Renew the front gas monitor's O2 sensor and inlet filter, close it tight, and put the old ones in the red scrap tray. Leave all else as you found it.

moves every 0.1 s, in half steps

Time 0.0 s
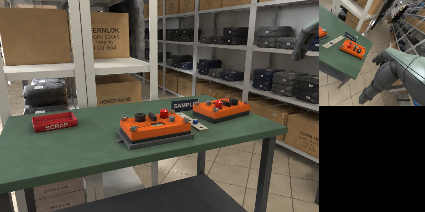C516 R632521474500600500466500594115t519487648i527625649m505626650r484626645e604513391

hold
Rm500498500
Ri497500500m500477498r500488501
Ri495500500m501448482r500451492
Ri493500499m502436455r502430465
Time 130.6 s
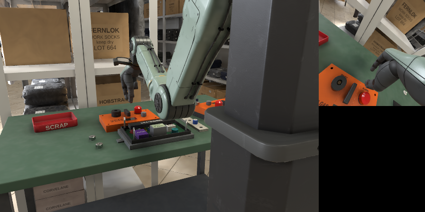C516 R467569522500600501460499592019t519529649i520582650m508552589r487548580e512548423

R553498403t500501500
R555500403
R555500403
R553498403
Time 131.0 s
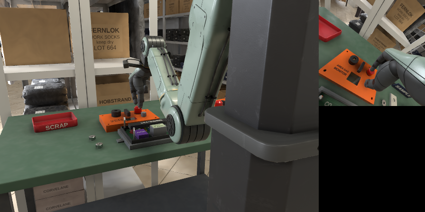C516 R479569500500600501460499592018t519530649i520583650m508552589r487548580e520558405

R552498405
R547498418
R537500433
R530500445
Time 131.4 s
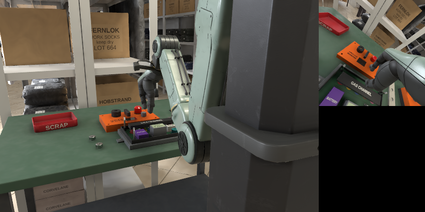C516 R489568482500600501460499592018t520530649i520583650m508552589r487548580e526562390

R526500454498502499500
R519500469
hold
hold
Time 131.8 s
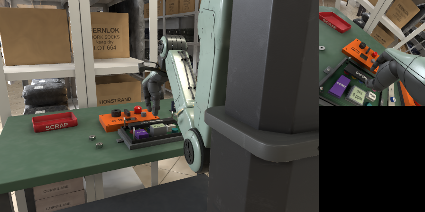C516 R494568475500600501461499592018t520530649i520583650m508552589r487548580e528563384

R499500502
hold
hold
hold
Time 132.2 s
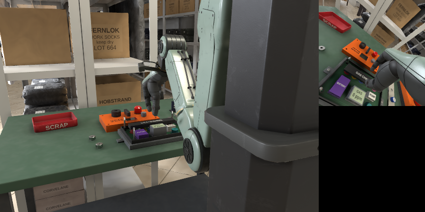C516 R493568475500600500461500592018t520530649i520583650m508552589r487548580e528563384

hold
R500526500
R498548499
R498546499
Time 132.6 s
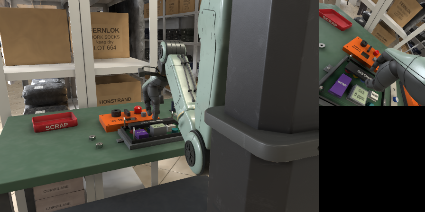C516 R493573475500600500461500592018t520530649i520583650m508552589r487548580e529564381

R500532500
R500522500
R500512500
R500504500
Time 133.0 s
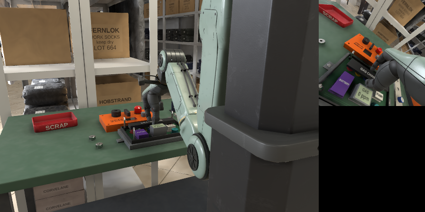C516 R493579475500600500461500592018t520530649i520583650m508552589r487548580e530564378

hold
Rt500502500i500497500
Rt500505500i501493500
Rt500505500
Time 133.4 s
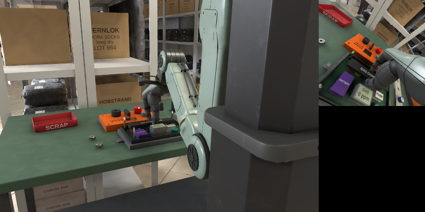C516 R493579475500600500461500592014t520532649i521579651m508552589r487548580e530564378

Rt500505500i501493500
Rt500505498i500494498
Rt501510497i501489496m500500497r500500497
Rt501515496i502485495m500500496r500500496
Ri502486496
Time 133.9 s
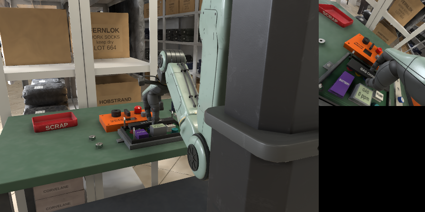C516 R493579475500600500461500592012t520533649i521577650m508552587r487549577e530564378

Rm500500496r500500497
Rm500500496r500500497
Rm500500496r500500497
Rm500500496r500501497
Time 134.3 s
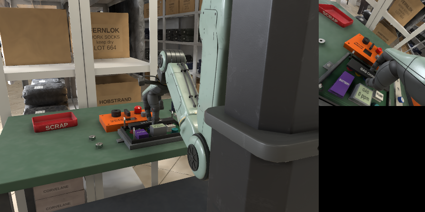C516 R493579475500600500461500592012t519533649i521577650m508552582r487549573e530564378

R500496500m500500496r500501497
R500490500
R500482500m500501497r500501497
R500474500
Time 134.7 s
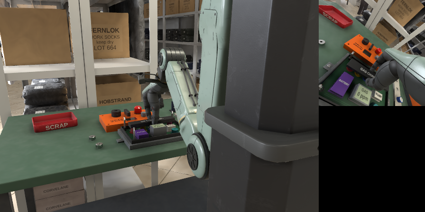C516 R493577475500600500461500592012t519533649i521577650m508553578r487550570e529564379

R499456504
R492444514m500501499r500502498
R472462543
R455486572
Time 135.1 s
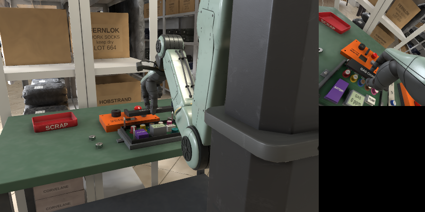C516 R491567480500600500461500592013t519533649i521577650m508554576r487552567e526563389

R447498587
R446502588
R447504587
R449504587
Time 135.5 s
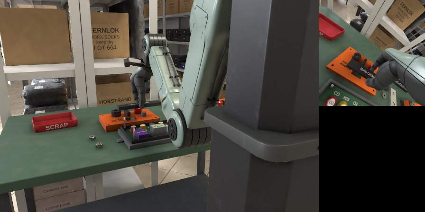C516 R479568499501600499461501592013t519533649i521577650m508554576r487552567e519557406

R446504588
R446506588
R449512587
R450520584
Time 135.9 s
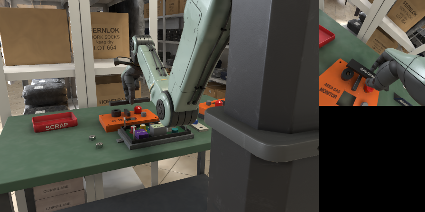C516 R467569519501600499461501592013t519533649i521577650m508554576r487552567e511549422

R453538576
R459554568
R469560552
R477554536
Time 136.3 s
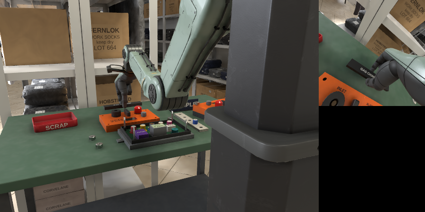C516 R457580534501600499461502592013t519533649i521577650m508554576r487552567e506541431

R488536519
R498520506
R500514500
R501512498t502511497i502490497
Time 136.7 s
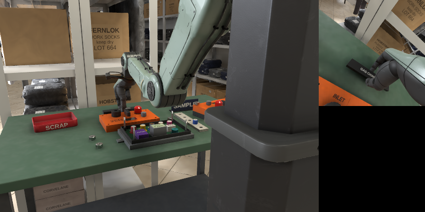C516 R456586536500600500461500592013t519533649i521577650m508554576r487552567e506540432

Rt501504499i501497499
R500502500t500499500i500501500
hold
R500500500500498500500t500499500
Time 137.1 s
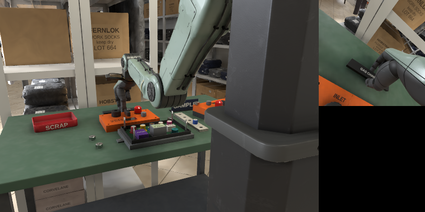C516 R456586536500600500461500592016t519532649i521579650m508554576r487552567e506540432

Rt500499500i500501500
Rt500497500i500503500
Rt500495500i499507500m500499504r500498504
Rt500496500i499507500m500498508r500498506
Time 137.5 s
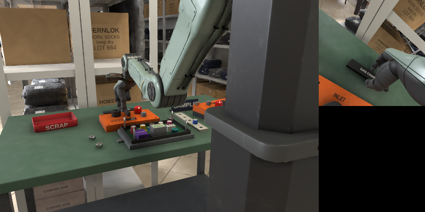C516 R456586536500600500460500592020t519529649i520582650m508554577r487552568e506540432

Rt500498500i498506500m500498509r500499506
Ri499501500m500500507r500499507
Rt500501500i500499500m500500503r500499506
Ri500498500m499500503r500498505
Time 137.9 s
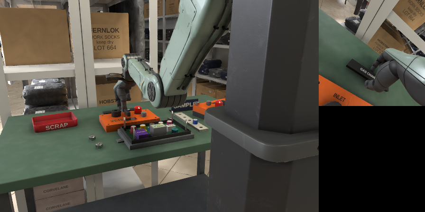C516 R456586536500600500460500592023t519527649i519587650m508552586r487549577e506540432

Ri500497500m499500503r500499503
hold
R500496500t500502500i500497500
R503478499t500505500i501495500
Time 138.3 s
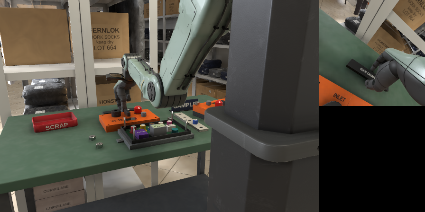C516 R456586536500600500460500592021t519528649i520584650m508552589r487548580e506540432

R506456491500498500500t500503499i500496499
R521448468500488500500t501507498i501492498m500500498r500500498
R538450442500478500500t500501500i500498500m500500501r500500501
R547454428498472499500t500503500i500497500m501500500r500500499
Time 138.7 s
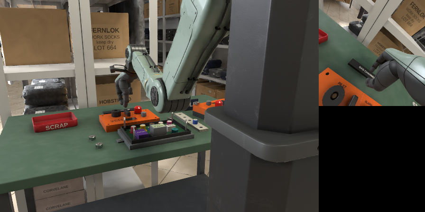C516 R460576529500600501452499588012t520534648i521578649m508552588r487548579e509544428

R549458425497470501500t500506499i501493499m500500497r500501497
R553474420497470501500t500498500i500501500m500500501r500500501
R554492416498468499500t500497501r500500502
R558502413496466499500i499505501
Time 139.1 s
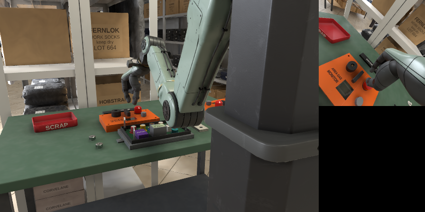C516 R472569512499600501433499575012t520534648i521578649m508552589r487548579e518552418

R558502413496466499500
R558502413496466499500
R555502414496466499500
R551504419498468499500
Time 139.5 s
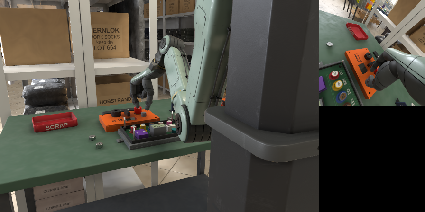C516 R484570492500600501417499555014t520533649i520580650m508552590r487549580e525557407

R547504428498472499500
R541502439496476499500
R532502450496480499500
R518502471496488500500
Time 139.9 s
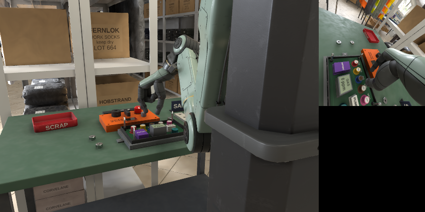C516 R493570479500600501408499539014t520533649i520580650m508552590r487549580e529560400

hold
R500502500498500499500
hold
hold
